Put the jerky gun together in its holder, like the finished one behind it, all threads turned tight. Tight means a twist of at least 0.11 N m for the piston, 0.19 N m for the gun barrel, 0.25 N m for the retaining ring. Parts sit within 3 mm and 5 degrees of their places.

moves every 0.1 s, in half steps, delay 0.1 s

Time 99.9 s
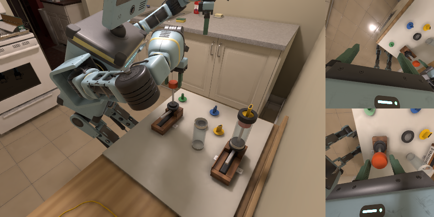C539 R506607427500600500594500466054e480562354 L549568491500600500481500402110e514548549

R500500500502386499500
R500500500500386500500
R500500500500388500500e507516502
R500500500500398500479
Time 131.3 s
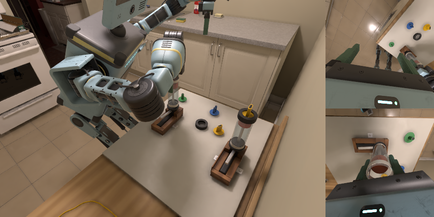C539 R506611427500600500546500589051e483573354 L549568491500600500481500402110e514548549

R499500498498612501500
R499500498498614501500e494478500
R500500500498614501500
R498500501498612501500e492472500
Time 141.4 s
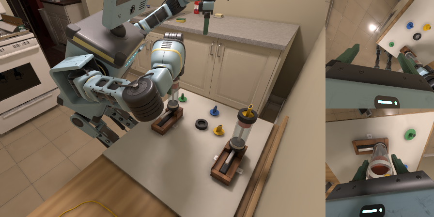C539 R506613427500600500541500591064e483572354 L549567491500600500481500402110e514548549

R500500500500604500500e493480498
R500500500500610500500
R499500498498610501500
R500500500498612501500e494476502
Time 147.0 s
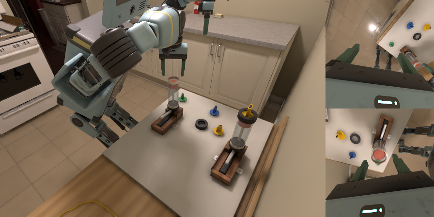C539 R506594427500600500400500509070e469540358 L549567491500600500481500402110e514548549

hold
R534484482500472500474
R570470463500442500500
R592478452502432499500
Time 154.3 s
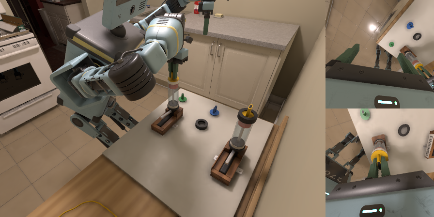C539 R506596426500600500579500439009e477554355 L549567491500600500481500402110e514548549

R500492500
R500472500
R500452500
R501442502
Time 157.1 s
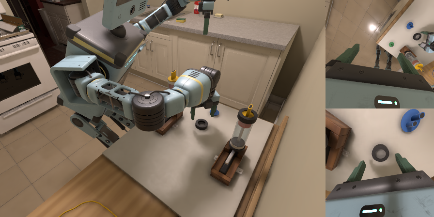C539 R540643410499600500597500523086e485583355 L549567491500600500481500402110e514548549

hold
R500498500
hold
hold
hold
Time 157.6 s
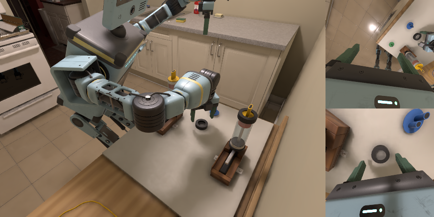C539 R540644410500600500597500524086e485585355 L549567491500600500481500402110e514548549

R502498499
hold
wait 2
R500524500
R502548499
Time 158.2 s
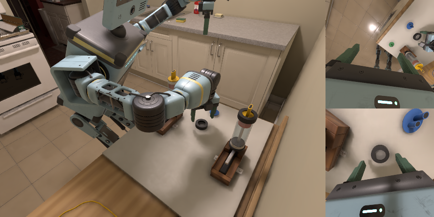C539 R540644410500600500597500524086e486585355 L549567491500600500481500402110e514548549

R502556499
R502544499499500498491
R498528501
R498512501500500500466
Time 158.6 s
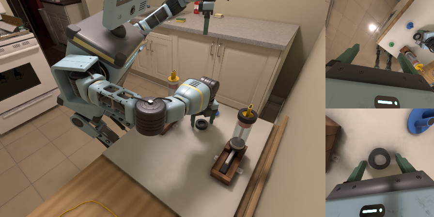C539 R541654410500600500597500524084e486590355 L549568491500600500481500402110e514548549

R500506500
hold
hold
R500458500500484500490
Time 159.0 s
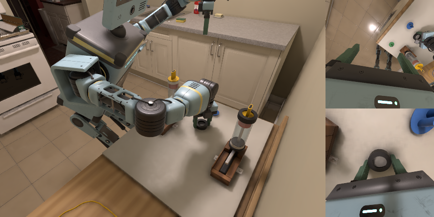C539 R541655410500600500597500524059e486591355 L549567491500600500481500402110e514548549

R501412502500466500490
R499386502500460500500
R496388501500460500500e496444499
R496388501500460500500e497444503
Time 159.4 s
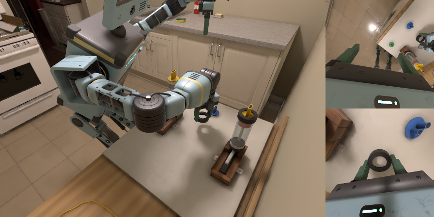C539 R541643410500600500592500539059e486584355 L549568491500600500481500402110e514548549

R495390504501460502500e496446507
R491390505501462502500e496448509
R489388505500462500500e495448510
R487392506500460500500e496450514
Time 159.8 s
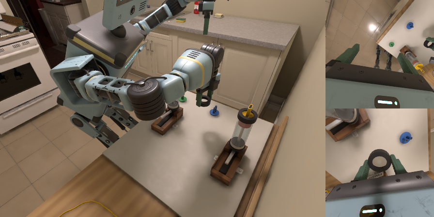C539 R540619411500600500577500564059e485572356 L549567491500600500481500402110e514548549

R484394509500460500500e493438519
R477394513500460500500e484428517
R469396515500462500500e478426517
R454406522500462500500e477436513
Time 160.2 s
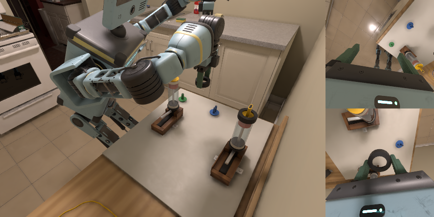C539 R536596412500600500554500584059e482559359 L549568491500600500481500402110e514548549

R437422529500460500500e479454506
R419454536501460502500e480474495
R408488541501460502500e484490488
R408516541501462502500e489502484
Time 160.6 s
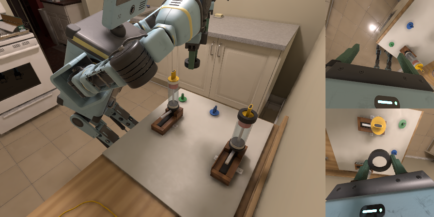C539 R525577418501600500527500596059e478548361 L549567491500600500481500402110e514548549

R417532537502464499500e496510485
R450526523502478501500e499510490
R484512509501492502500
hold
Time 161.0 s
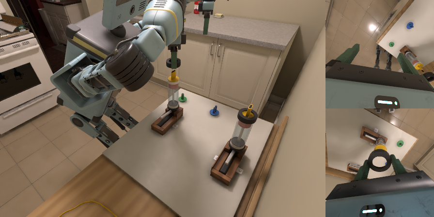C539 R506581426501600500500500600059e476549358 L549567491500600500481500402110e514548549

R500502500
R500504500
R502526501
R507552502
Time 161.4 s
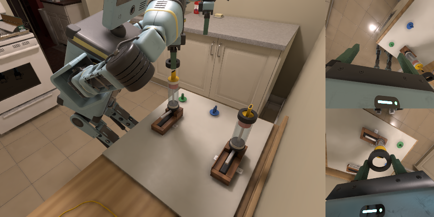C539 R506582426500600500499500600059e476549358 L549567491500600500481500402110e514548549

R504564501
R502558499
R500534500
hold
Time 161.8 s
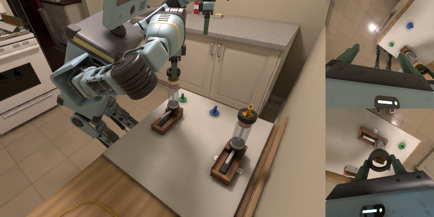C539 R507594427500600500499500600059e478555356 L549568491500600500481500402110e514548549

hold
R500500500
R500502500
R500506500e498496499
R500512500
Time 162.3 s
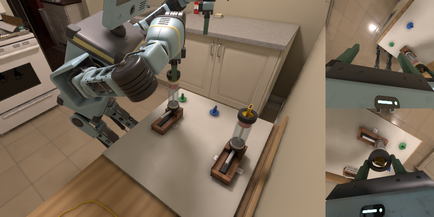C539 R507595427500600500499500600059e479556356 L549567491500600500481500402110e514548549

R498514501
R498514501
R500512500
R502510499
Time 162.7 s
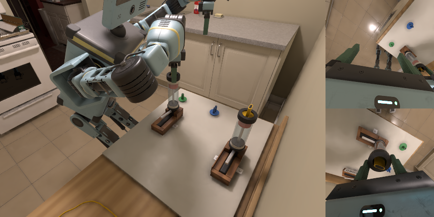C539 R506598427500600500499500600059e479557355 L549568491500600500481500402110e514548549

R500506500
hold
hold
hold
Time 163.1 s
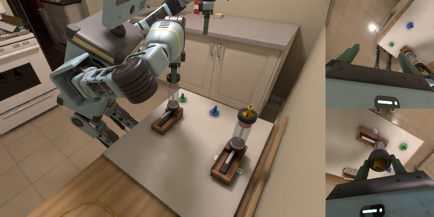C539 R506599427500600500499500600059e479557355 L549567491500600500481500402110e514548549

R500502500500546500500
R500504500500592500500e487478500
R501504502500612500500
R501502502500614500500e484470501
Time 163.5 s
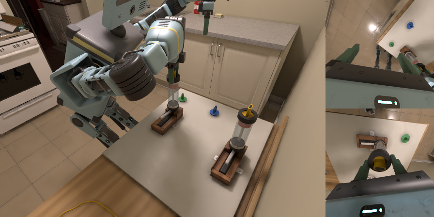C539 R506599427500600500531500595059e478555355 L549568491500600500481500402110e514548549

R501502502500614500500
R500502500500612500500
R501502502500612500500e482470503
R501502502500612500500
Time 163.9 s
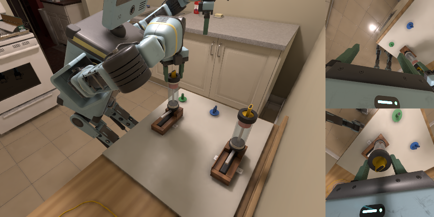C539 R506599427500600500595500531059e475549356 L549567491500600500481500402110e514548549

R501502502500612500500
R500502500500614500500e481468507
R500502500500614500500
R501502502500612500500e481466512
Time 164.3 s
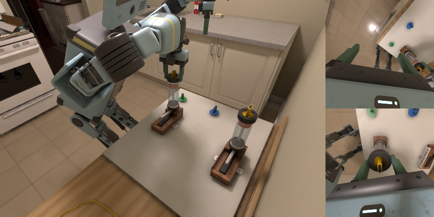C539 R506599427500600500586500450059e471542357 L549567491500600500481500402110e514548549

R501502502498612501500
R501502502498612501500e480466518
R500502500500608500500
R500502500500604500500e490486507
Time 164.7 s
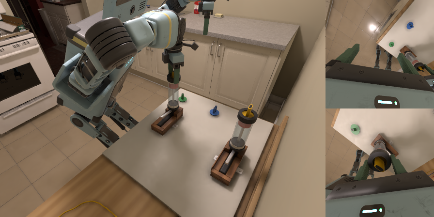C539 R506599427500600500531500405059e467535361 L549568491500600500481500402110e514548549

R500502500501602502500e502502499
R500502500501602502500e502500501
R500502500501604502500e502502499
R501502502501604502500e502502499
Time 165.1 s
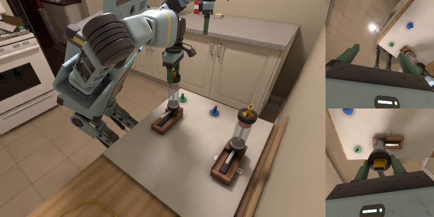C539 R506599427500600500448500414059e465533361 L549567491500600500481500402110e514548549

R501502502501604502500e502502501
R500502500498608501500
R500502500498590501500
R500502500501548502500
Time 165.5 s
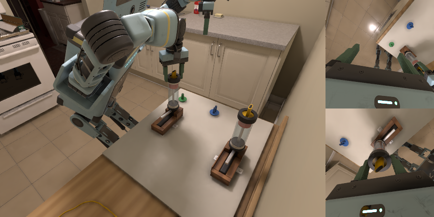C539 R506600427501600500403501475059e465532362 L549568491500600500481500402110e514548549

hold
hold
hold
R498502501500452500513e530548475
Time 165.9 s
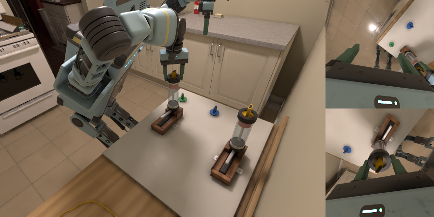C539 R506600427500600500401501487059e463530363 L549567491500600500481500402110e514548549

R498502501500406500500
R501502498501390502500
R501500498500388500500
R500500500500388500500
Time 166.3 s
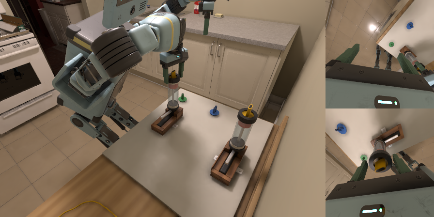C539 R506600427500600500428500430072e469539359 L549567491500600500481500402110e514548549

R500500500500388500500
R500500500502388499500e516530491
R500500500502386499500
R500500500500388500500
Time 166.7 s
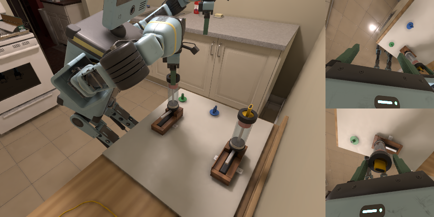C539 R506600427500600500504500400072e473547356 L549567491500600500481500402110e514548549

R500502500500388500500e513526496
R500500500502388499500
R500500500502388499500
R499502498500388500500
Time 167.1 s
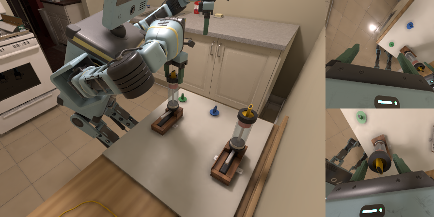C539 R506600427500600500576500435072e477553355 L549568491500600500481500402110e514548549

R500502500500388500500e513524500
R500500500500386500500
R500500500500386500500
R500500500502388499500e510526499
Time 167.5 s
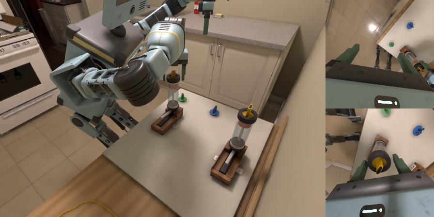C539 R506600427500600500600500503072e480559355 L549567491500600500481500402110e514548549

R500500500502388501500
R500500500500388500500
R500502500500402500478e508512506
R500500500500480500500e488476495
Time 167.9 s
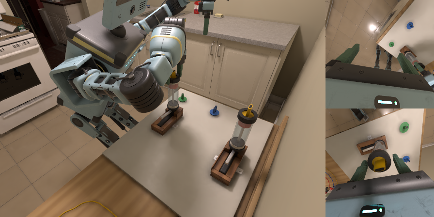C539 R506600427500600500565500576072e482565355 L549567491500600500481500402110e514548549

R500500500500564500500
R500498500500604500500e482464497
R500498500498612501500
R501498502498614501500
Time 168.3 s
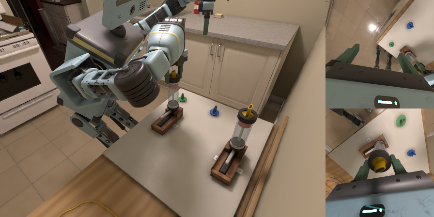C539 R506600427500600500581500559058e480560355 L549567491500600500481500402110e514548549

R501498502500614500500e488474501
R500498500500610500500
R500498500500608500500
R500498500500610500500
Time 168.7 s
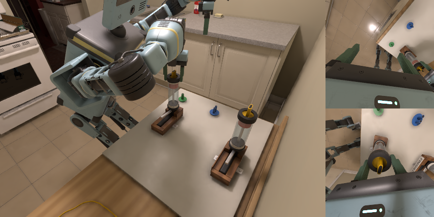C539 R506600427500600500595500470058e477554355 L549567491500600500481500402110e514548549

R500498500498612501500
R500498500498612501500
R501498502500612500500
R498498501500612500500e483468507
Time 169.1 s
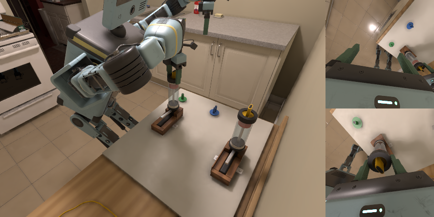C539 R506600427500600500543500410058e475550356 L549567491500600500481500402110e514548549

R498498501498612501500
R501498502500614500500
R501498502500612500500e482466511
R501498502501612502500
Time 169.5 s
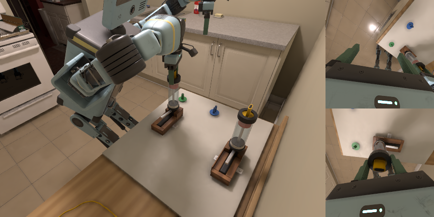C539 R506600427500600500462500408058e471543357 L549567491500600500481500402110e514548549

R500498500500612500500
R500498500500612500500e477464515
R498498501500608500500
R499498502500572500500
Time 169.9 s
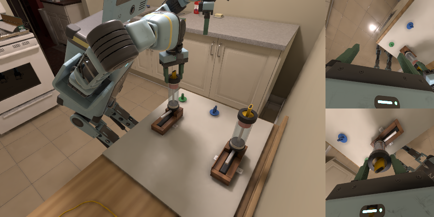C539 R506601427500600500406500466058e467536360 L549568491500600500481500402110e514548549

R501498502501528502500
hold
hold
hold
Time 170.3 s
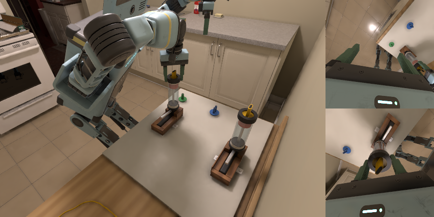C539 R506601427500600500401500487058e466533362 L549567491500600500481500402110e514548549

hold
R498496501
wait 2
R498498501500454500514e524540481
R498498501500408500500
R499500498501388502500
R500500500500388500500
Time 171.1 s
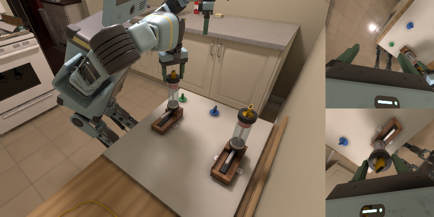C539 R506600427500600500410500455073e469539359 L549568491500600500481500402110e514548549

R500500500502388499500
R500500500502388499500
R500502500500388500500e518530497
R500502500500388500500
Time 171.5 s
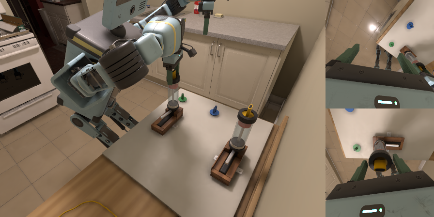C539 R506600427500600501473501404072e474548356 L549567491500600500481500402110e514548549

R500500500500386500500
R500500500500388500500e513526496
R500500500500388500500
R500500500502388499500
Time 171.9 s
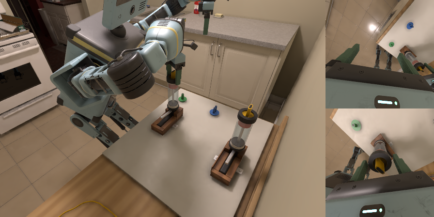C539 R506600427500600500544500410072e477554355 L549567491500600500481500402110e514548549

R500502500502388499500e510524499
R500502500500388500500
R500500500500386500500
R500500500500388500500
